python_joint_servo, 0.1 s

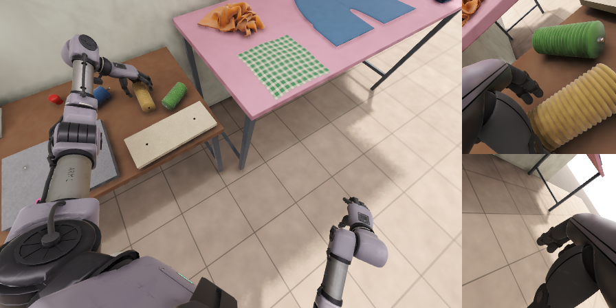R joints -8 20 112 5 -58 5, 468 -390 559, 16 -19 -97, 99 4 15, 96, tips 15 -12 123, 26 105 124, 5 106 125, -16 106 122, -40 102 103. L joints 43 56 52 72 -88 -59, 503 665 726, 0 0 -100, -85 52 0, 80, tips 15 1 124, 25 -94 126, 5 -95 125, -11 -40 66, -27 -38 60. Torso joints 182. Base. Head 28 67. Camera 211 27 1271, 35 19 -92, 47 -88 0
right.servo_j([-0.139, 0.350, 1.953, 0.088, -1.012, 0.088])
right.gripper.move(0.096)
right.move_thumb(0.015, -0.012, 0.123)
right.move_index(0.026, 0.105, 0.124)
right.move_middle(0.005, 0.106, 0.125)
right.move_ring(-0.016, 0.106, 0.122)
right.move_little(-0.040, 0.102, 0.103)
left.servo_j([0.757, 0.973, 0.915, 1.251, -1.544, -1.023])
left.gripper.move(0.080)
left.move_thumb(0.015, 0.001, 0.124)
left.move_index(0.025, -0.094, 0.126)
left.move_middle(0.005, -0.095, 0.125)
left.move_ring(-0.011, -0.040, 0.066)
left.move_little(-0.027, -0.038, 0.060)
torso.move(0.182)
base.move(0.000, 0.000, 0.000)
head.move(0.490, 1.163)

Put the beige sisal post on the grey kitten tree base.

right.servo_j([-0.142, 0.349, 1.954, 0.087, -1.012, 0.089])
left.servo_j([0.734, 0.968, 0.906, 1.259, -1.519, -1.040])
left.move_thumb(0.015, 0.000, 0.124)
left.move_ring(-0.011, -0.040, 0.065)
